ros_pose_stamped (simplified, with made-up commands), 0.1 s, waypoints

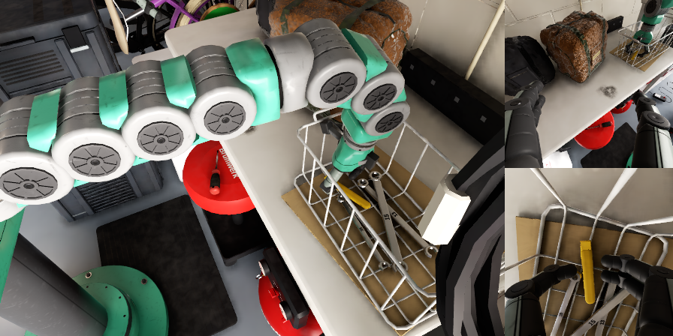R 824 -81 800, -4 13 -99, 86 50 3, 31, tips 0 -24 130, 12 24 131, -12 23 131. L 538 328 1070, 78 -26 -57, -40 -91 -13, 126, tips 0 75 145, 12 -74 147, -12 -74 147. Camera 571 -488 1385, 10 64 -76, 97 -22 -5
right_pose: {position: {x: 0.8237, y: -0.0815, z: 0.8002}, orientation: {x: -0.497, y: -0.865, z: -0.049, w: 0.050}}
right_gripper: {position: 0.0307}
right_thumb: {thumb_x: 0.0000, thumb_y: -0.0243, thumb_z: 0.1296}
right_index: {index_x: 0.0115, index_y: 0.0236, index_z: 0.1308}
right_middle: {middle_x: -0.0115, middle_y: 0.0232, middle_z: 0.1308}
left_pose: {position: {x: 0.5381, y: 0.3283, z: 1.0696}, orientation: {x: 0.860, y: -0.211, z: 0.464, w: 0.037}}
left_gripper: {position: 0.1261}
left_thumb: {thumb_x: 0.0000, thumb_y: 0.0751, thumb_z: 0.1454}
left_index: {index_x: 0.0115, index_y: -0.0741, index_z: 0.1465}
left_middle: {middle_x: -0.0115, middle_y: -0.0741, middle_z: 0.1465}

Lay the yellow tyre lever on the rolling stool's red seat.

right_pose: {position: {x: 0.8206, y: -0.0810, z: 0.7887}, orientation: {x: -0.497, y: -0.865, z: -0.049, w: 0.049}}
right_gripper: {position: 0.0303}
right_thumb: {thumb_x: 0.0000, thumb_y: -0.0251, thumb_z: 0.1291}
right_index: {index_x: 0.0115, index_y: 0.0235, index_z: 0.1304}
right_middle: {middle_x: -0.0115, middle_y: 0.0232, middle_z: 0.1304}
left_pose: {position: {x: 0.5385, y: 0.3281, z: 1.0697}, orientation: {x: 0.860, y: -0.210, z: 0.464, w: 0.037}}
